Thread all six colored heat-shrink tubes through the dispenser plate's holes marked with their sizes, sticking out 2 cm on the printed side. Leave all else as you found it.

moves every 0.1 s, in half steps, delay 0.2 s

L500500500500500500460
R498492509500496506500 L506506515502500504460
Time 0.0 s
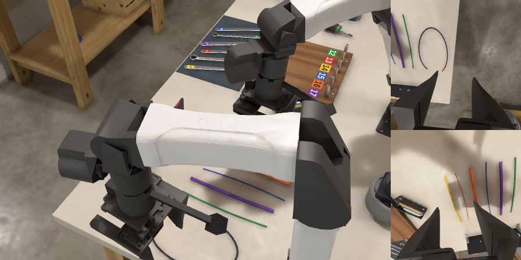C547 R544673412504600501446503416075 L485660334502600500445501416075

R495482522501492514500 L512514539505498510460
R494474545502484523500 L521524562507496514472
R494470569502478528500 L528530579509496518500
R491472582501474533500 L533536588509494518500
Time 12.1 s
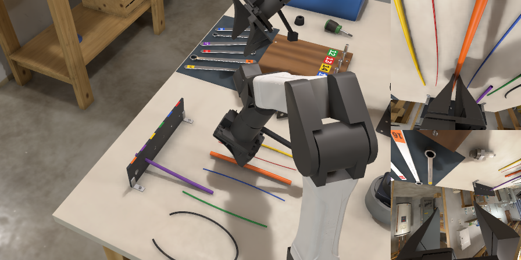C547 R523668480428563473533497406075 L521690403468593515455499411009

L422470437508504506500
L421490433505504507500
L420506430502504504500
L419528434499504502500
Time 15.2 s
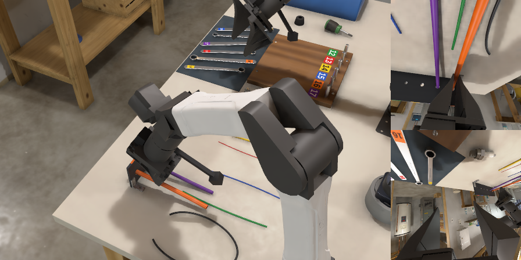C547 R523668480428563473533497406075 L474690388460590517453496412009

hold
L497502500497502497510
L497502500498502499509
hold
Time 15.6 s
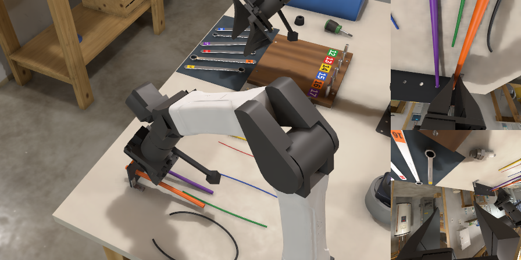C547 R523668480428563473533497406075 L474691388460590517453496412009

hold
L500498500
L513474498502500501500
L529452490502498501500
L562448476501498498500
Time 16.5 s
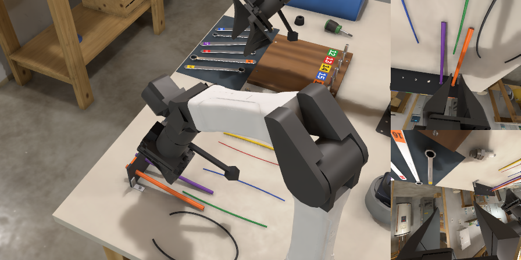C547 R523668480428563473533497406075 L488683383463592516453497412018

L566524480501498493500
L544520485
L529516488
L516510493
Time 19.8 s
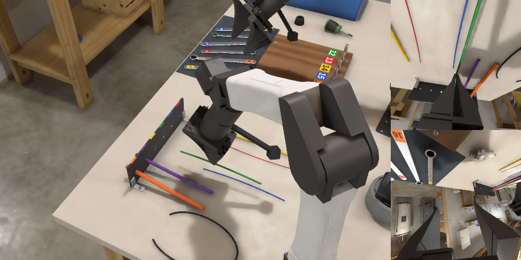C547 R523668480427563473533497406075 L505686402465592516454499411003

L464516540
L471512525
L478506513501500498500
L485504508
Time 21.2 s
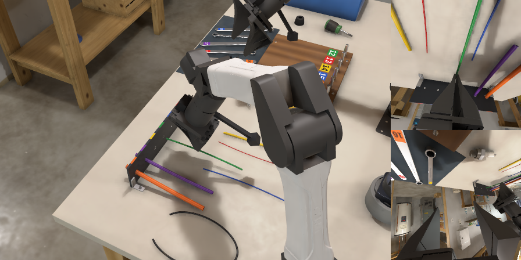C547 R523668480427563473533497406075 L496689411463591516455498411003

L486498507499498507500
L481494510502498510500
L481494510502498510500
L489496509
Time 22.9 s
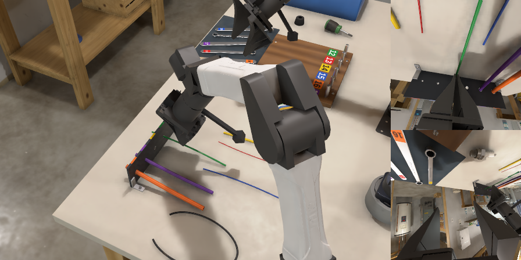C547 R523668480427563473533497406075 L488689415456588519457497410003

L505490504503500503500
L504490501505500504500
hold
L504490501
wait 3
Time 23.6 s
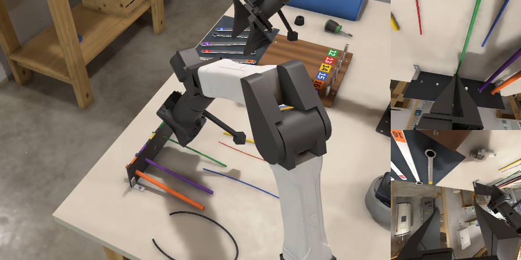C547 R523668480427563473533497406075 L488690415456588519456497410003

L500488503505500504515
hold
hold
hold
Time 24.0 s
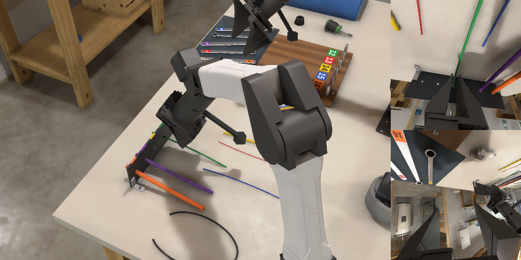C547 R523668480427563473533498406075 L488689415455587520456498410018

L507478501
L520458498502500501500
L546450502500500497500
L578452513499504492500
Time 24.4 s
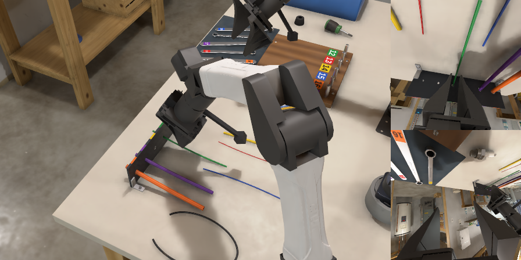C547 R523668480427563473533498406075 L489688415456587520456498410018

L598472523498506487500
L608500521496506483500
L599522513493504484500
L584536506492504485500
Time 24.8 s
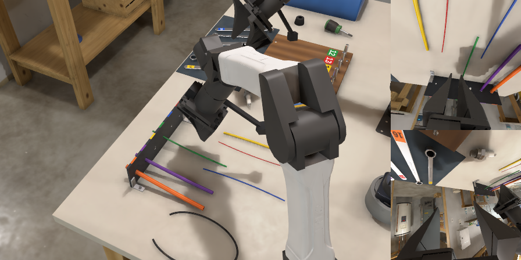C547 R523668480427563473533498406075 L506684417464591518453498412018

L562540498
L542534494497502495500
L526524494498500499500
hold
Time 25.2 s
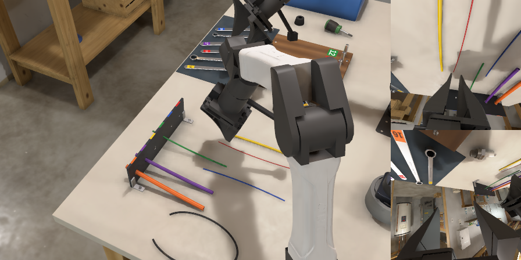C547 R523668480427563473533498406075 L518688418469594517451499413018

hold
hold
L514514496502500501500
L523526491
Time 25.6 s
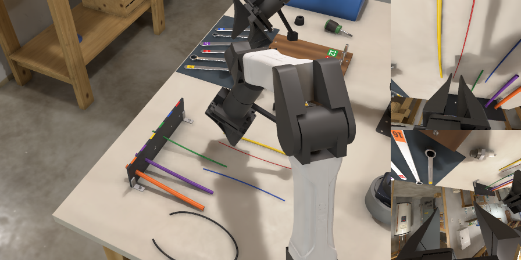C547 R523668480427563473533498406075 L519690417469594516451499413018

L527528486
L519518490
L512510495
L514512493
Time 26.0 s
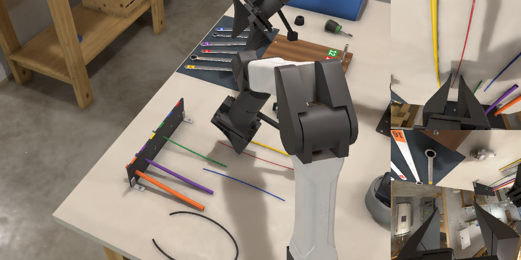C547 R523668480427563473533498406075 L523695416469594516451499413018

hold
L512512495
hold
L512512495
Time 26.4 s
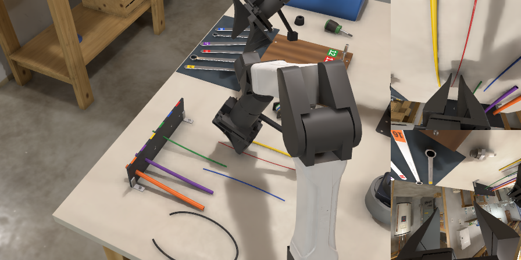C547 R523668480427563473533498406075 L523695415467593518451500413018

L512512495498500496491
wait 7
L512512495498500496497
hold
hold
hold
hold
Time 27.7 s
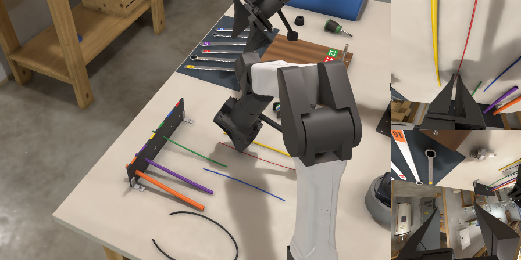C547 R523668480427563473533498406075 L523695416468593518452500413009

hold
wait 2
L504476501501500498500
L495444509
L478428526498498496500
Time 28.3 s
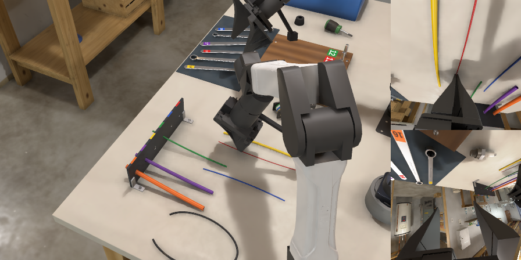C547 R523668480427563473533498406075 L523695415468593517452499412002

L458432546498498493500
L430468558496496492500
L415508554494496492500
L421532541491496492500
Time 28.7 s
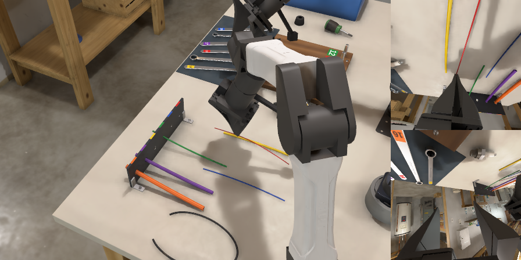C547 R523668480427563473533498406075 L516683422470594516453500412002

L436534530
L454522521
L469512515
L479508509
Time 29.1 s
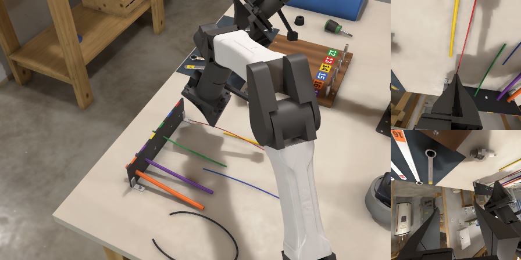C547 R523668480427563473533498406075 L504688429472595512455498411002

hold
L494508500
hold
hold
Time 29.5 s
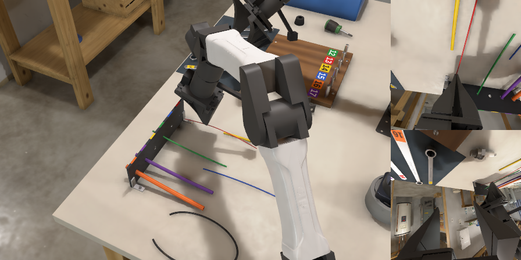C547 R523668480427563473533498406075 L501688430472595512455498411002

hold
L496506499
L492504501499500502500
L488502505499498507500
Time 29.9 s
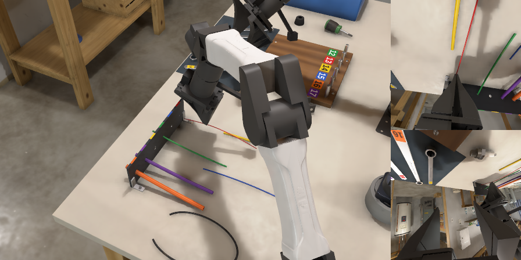C547 R523668480427563473533498406075 L501688431472595512455498411002

L484502507498498509500
L484502507499498507500
L490502505
hold
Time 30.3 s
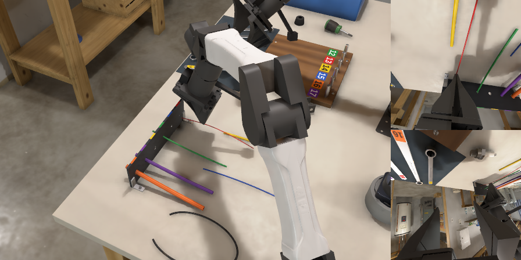C547 R523668480427563473533498406075 L499687431468594512455496411002

hold
hold
L495504503
L489502507499500504500
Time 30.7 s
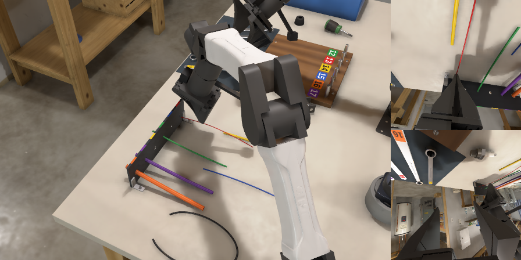C547 R523668480427563473533498406075 L499687431468594512455496411002

L485500511500500506500
L485500508500498506500
hold
hold
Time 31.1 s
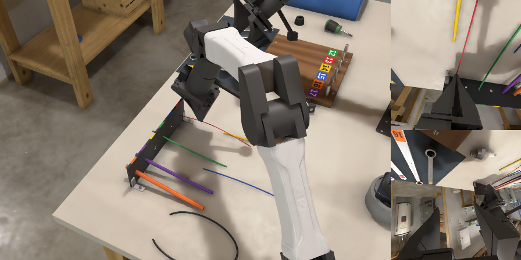C547 R523668480427563473533498406075 L498686433466593513456496410002

hold
L479510509500500503500
L467514514500500506500
L459516518504500508500
L461514515504500508500
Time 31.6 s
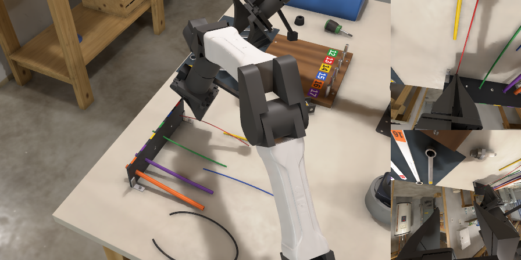C547 R523668480427563473533498406075 L496687434465593513456496410002

L471510510
hold
hold
hold
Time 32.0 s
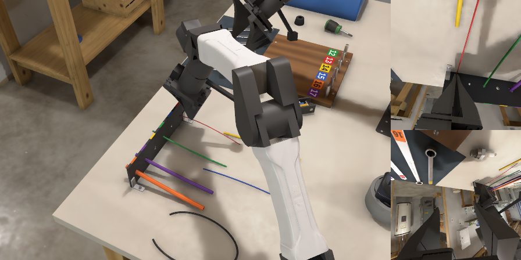C547 R523668480427563473533498406075 L492688435463592515456497410002

L490506502499500504517
hold
L490508502
L493508502499500502500
L502494494
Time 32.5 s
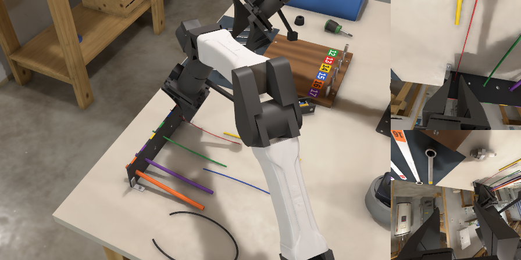C547 R523668480427563473533498406075 L492688435462591515456496410019

L521470481498500499500
L533458455500500497500
L547458429504500495500
L552470413508500496500
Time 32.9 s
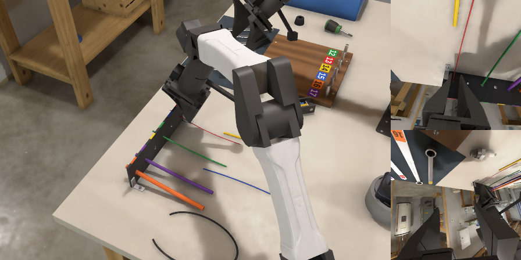C547 R523668480427563473533498406075 L494686432463592514456496410019

L550484406508498496500
L547502401505496494500
L547514398
L545520410501498493500
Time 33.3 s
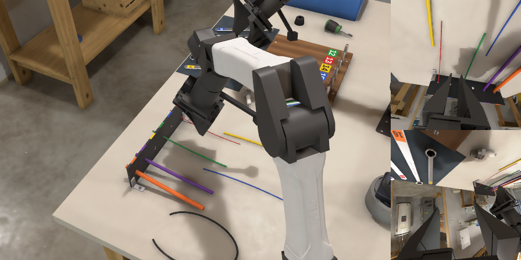C547 R523667480427563473533498406075 L502683415465592516457499410019

L542522425
L535522449
L526518467
L514510483
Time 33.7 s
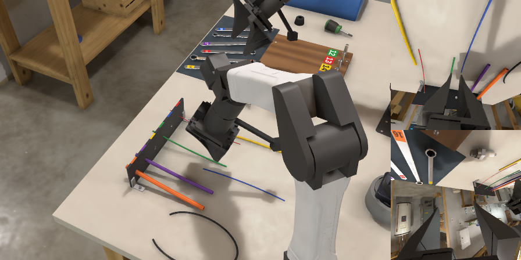C547 R523667480427563473533498406075 L510688400468594515457499410019

L510504495502500501500
hold
L506498500
hold
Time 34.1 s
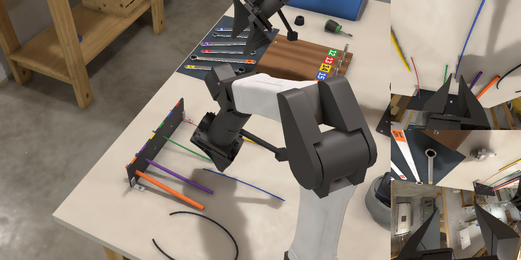C547 R523667480427563473533498406075 L511690398468594514457499410019

hold
hold
L510510498
L516522493
L519526490
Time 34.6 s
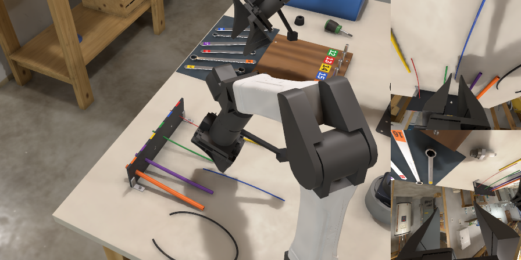C547 R523667480427563473533498406075 L512690398468594514457499410019

L514520493
L508512496
L507508498
hold
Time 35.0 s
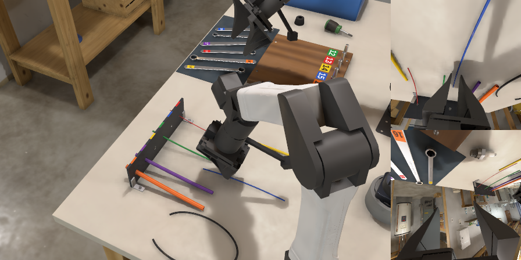C547 R523667480427563473533498406075 L515695396469594514457499410019

hold
L504506498502500501487
hold
hold
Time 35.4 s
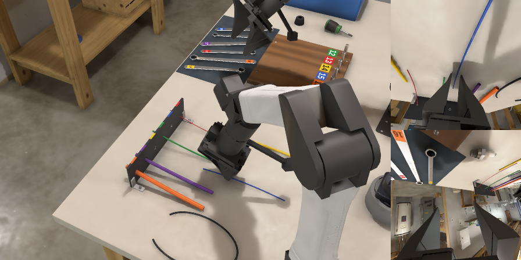C547 R523667480427563473533498406075 L515695396468594514457499410019

L505506497
hold
hold
L502470504
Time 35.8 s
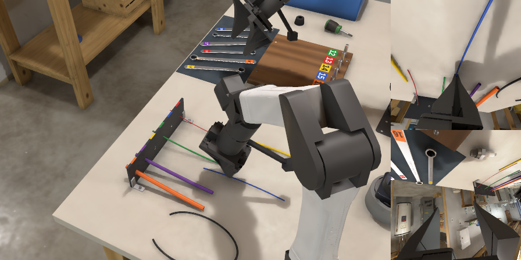C547 R523667480427563473533498406075 L515695396467593515457500410002

L496438515503500500500
L487424547502502501500
L476436582502506501500
L459474599498506499500
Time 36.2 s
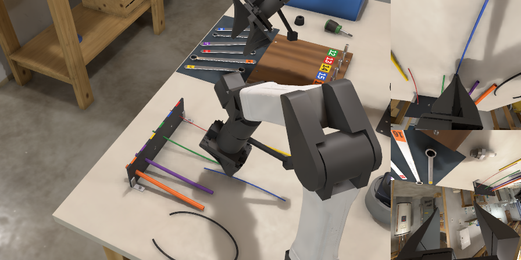C547 R523667480427563473533498406075 L515690396468594514457498410002

L447514594
R493500505 L444534576497504497500
L442532556498502499500
L452522535
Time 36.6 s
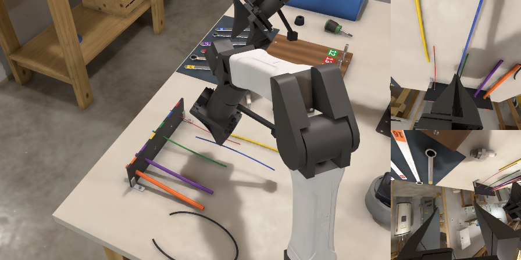C547 R523667480427563473533498406075 L507685414468593516455499411002

L465514523498500499500
L481508510
L488506505
hold
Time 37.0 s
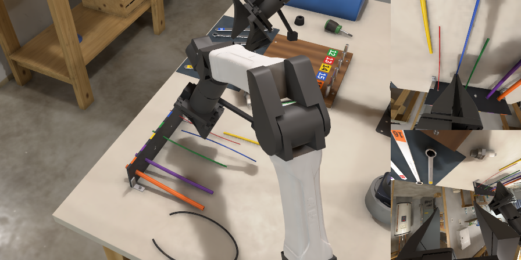C547 R523668480427563473533498406075 L499689420468593515454499411002

hold
hold
hold
L490504505497500503500
L484502507496498507500
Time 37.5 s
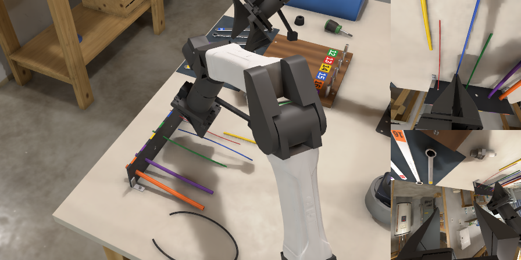C547 R523668480427563473533498406075 L498689421468593515454499411002

L479502506498498509500
L483502504498498506500
L490504505
hold
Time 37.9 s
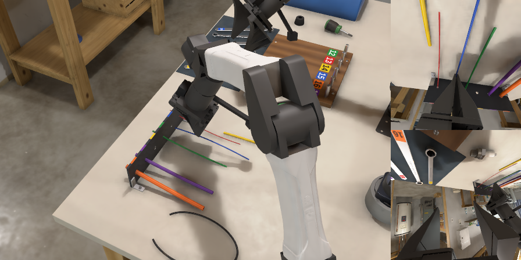C547 R523668480427563473533498406075 L496688422464592514455496411002

L494504500497500503500
hold
hold
hold
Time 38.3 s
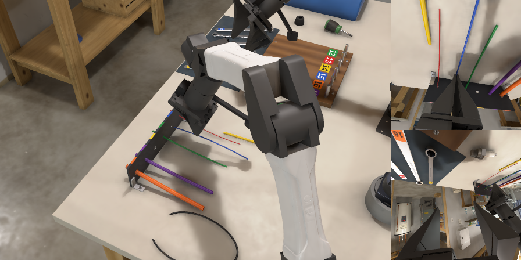C547 R523668480427563473533498406075 L496688422463592514455496411002

L496504502
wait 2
L489500507502498504500
L484496513504498508500
L486496514505500510500
hold
L492498506
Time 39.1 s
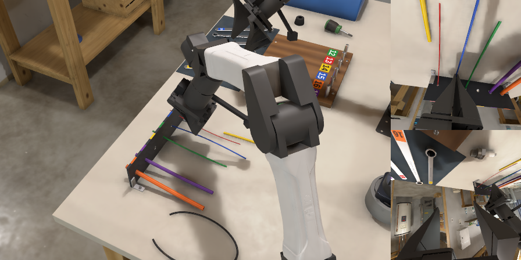C547 R523668480427563473533498406075 L495688423460591515456496410002

hold
L494500500
L484502507
L471508512500500506500
L463514513502500507500
L464522506499500507500
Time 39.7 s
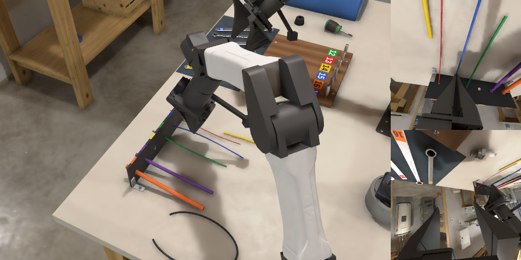C547 R523668480427563473533498406075 L493688424460590516456497410002

L472518502
L483514501
hold
L490506502500498503500
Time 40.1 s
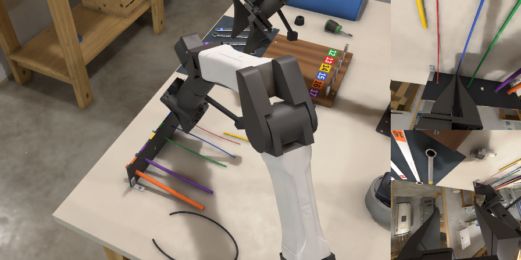C547 R523668480427563473533498406075 L489690425457589517456496410002

hold
hold
hold
hold
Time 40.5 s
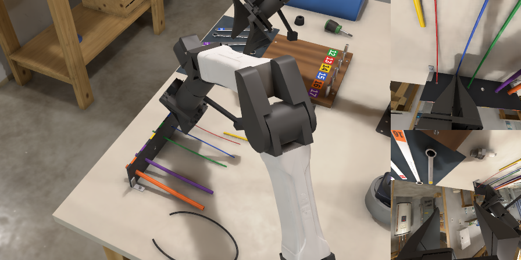C547 R523667480427563473533498406075 L489690425457589517456496410002

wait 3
L493506499497500500500
L493506499496500499500
L496506502497500497500
hold
L496504502500502497500
L496504502
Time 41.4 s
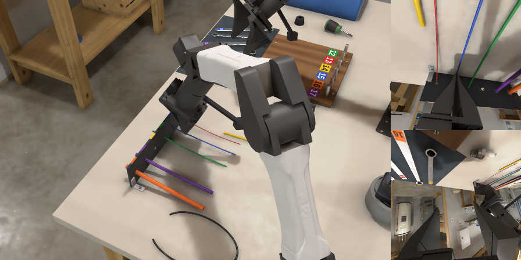C547 R523667480427563473533498406075 L488690425458589516456495410002

hold
hold
L497506500498500499500
L497506500498500499516
hold
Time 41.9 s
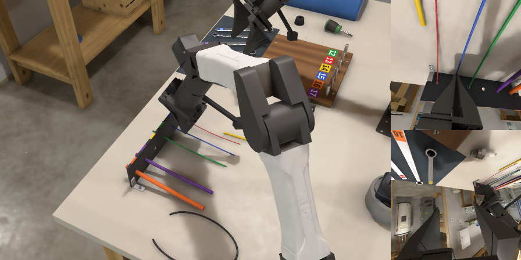C547 R523667480427563473533498406075 L488690426458589517455496411002

hold
hold
L502498501
L513472500502500501500
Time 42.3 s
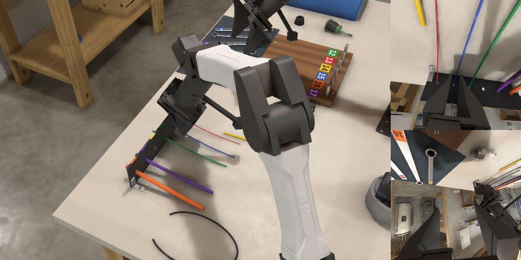C547 R523667480427563473533498406075 L488690426458589517455496411018

L531454497
L564452496500500497500
L592458496500500494500
L608472499499500492500
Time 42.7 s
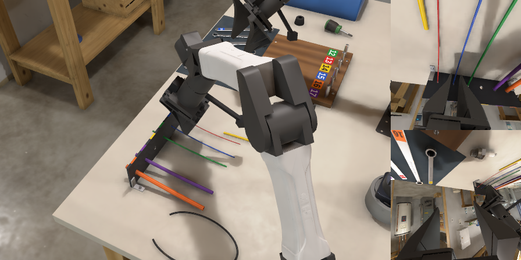C547 R523667480427563473533498406075 L494687425459590515455495411018

L612488498501498490500
L610504494499498489500
L604514491499498489500
L588518495501498490500
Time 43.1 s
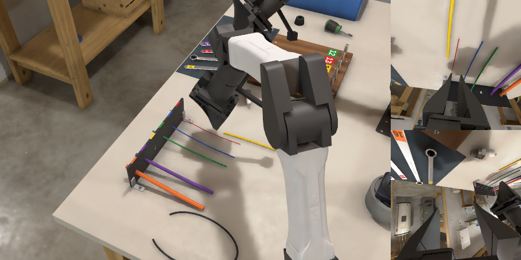C547 R523667480427563473533498406075 L514685425465592515455498411018

L567516499502498494500
L544510501
L528504500506500500500
L516500500
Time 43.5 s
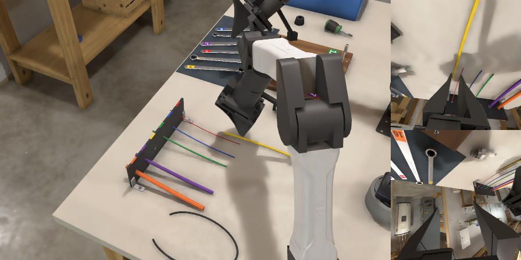C547 R523667480427563473533498406075 L526689424469594514456498410018

hold
hold
hold
L511504499
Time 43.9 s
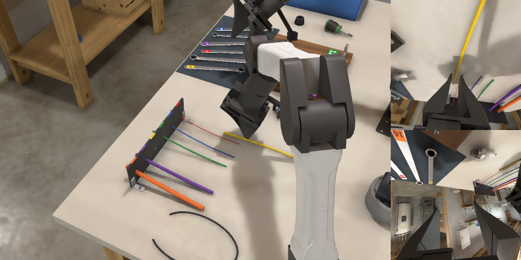C547 R523667480427563473533498406075 L528691424469594514456499410018

L518516497
L521518494504500501500
L518510497
L513504498
L510502498
